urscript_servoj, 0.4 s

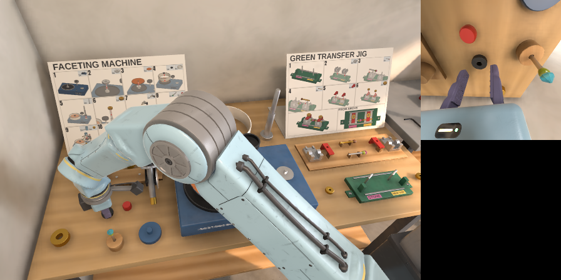R joints 41 49 4 86 -18 52 -64, 518 -369 50, 0 0 -100, -25 97 0, 42. Torso joints 477. Base. Camera 344 29 690, -16 -69 -71, -98 19 4
servoj([0.7205, 0.8590, 0.0697, 1.5021, -0.3160, 0.9077, -1.1168])
rq_move(107)
set_torso([0.477])
set_base([0.000, 0.000, 0.0000])

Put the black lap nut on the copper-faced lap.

servoj([0.7223, 0.8606, 0.0696, 1.5043, -0.3152, 0.9033, -1.1168])
